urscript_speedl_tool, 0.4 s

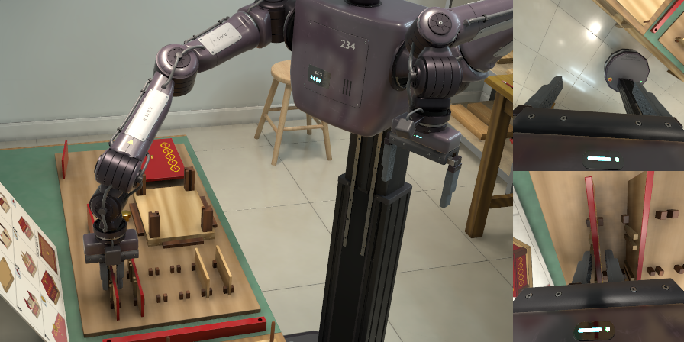R -249 1061 1382, 0 100 0, 96 0 28, 20. L 323 679 1202, 0 100 0, -74 0 68, 110. Base. Camera 1103, 3 48 87, 100 -6 0

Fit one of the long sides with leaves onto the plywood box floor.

speedl(in_tool([0.001, 0.001, 0.003, 0.00, 0.00, 0.00]), a=5) # right
rq_move(254) # right
speedl(in_tool([0.000, 0.000, 0.000, 0.00, 0.00, 0.00]), a=5) # left
rq_move(0) # left
set_base([0.000, 0.000, 0.000])
